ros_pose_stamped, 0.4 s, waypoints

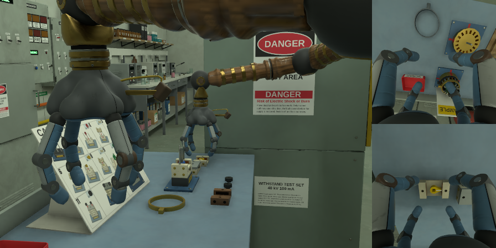R 765 -423 899, -1 0 -100, 53 85 0, 100, tips 0 -60 179, 60 0 178, 0 60 179, -60 0 179. L 539 541 1079, 0 0 -100, -93 37 0, 99, tips 0 59 179, 60 0 179, 0 -59 179, -59 0 179. Camera 154 1022 1274, 42 -89 -17, -91 -42 -2
right_pose: {position: {x: 0.7648, y: -0.4228, z: 0.8990}, orientation: {x: -0.273, y: -0.962, z: -0.001, w: 0.003}}
right_gripper: {position: 0.0997}
right_thumb: {thumb_x: 0.0000, thumb_y: -0.0597, thumb_z: 0.1788}
right_index: {index_x: 0.0597, index_y: -0.0002, index_z: 0.1783}
right_middle: {middle_x: -0.0001, middle_y: 0.0596, middle_z: 0.1786}
right_ring: {ring_x: -0.0598, ring_y: -0.0003, ring_z: 0.1787}
left_pose: {position: {x: 0.5391, y: 0.5406, z: 1.0792}, orientation: {x: 0.559, y: -0.829, z: -0.001, w: 0.001}}
left_gripper: {position: 0.0990}
left_thumb: {thumb_x: 0.0000, thumb_y: 0.0592, thumb_z: 0.1790}
left_index: {index_x: 0.0597, index_y: 0.0000, index_z: 0.1789}
left_middle: {middle_x: 0.0000, middle_y: -0.0594, middle_z: 0.1790}
left_ring: {ring_x: -0.0592, ring_y: 0.0000, ring_z: 0.1789}

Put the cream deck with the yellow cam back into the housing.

right_pose: {position: {x: 0.7650, y: -0.4223, z: 0.8581}, orientation: {x: -0.274, y: -0.962, z: 0.000, w: 0.001}}
right_gripper: {position: 0.1004}
right_thumb: {thumb_x: 0.0000, thumb_y: -0.0604, thumb_z: 0.1788}
right_index: {index_x: 0.0602, index_y: -0.0002, index_z: 0.1782}
right_middle: {middle_x: -0.0002, middle_y: 0.0600, middle_z: 0.1785}
right_ring: {ring_x: -0.0608, ring_y: -0.0002, ring_z: 0.1786}
left_pose: {position: {x: 0.5389, y: 0.5407, z: 1.0792}, orientation: {x: 0.559, y: -0.829, z: 0.000, w: 0.001}}
left_gripper: {position: 0.0995}
left_thumb: {thumb_x: 0.0000, thumb_y: 0.0595, thumb_z: 0.1791}
left_index: {index_x: 0.0601, index_y: 0.0000, index_z: 0.1790}
left_middle: {middle_x: 0.0000, middle_y: -0.0598, middle_z: 0.1790}
left_ring: {ring_x: -0.0595, ring_y: 0.0000, ring_z: 0.1790}
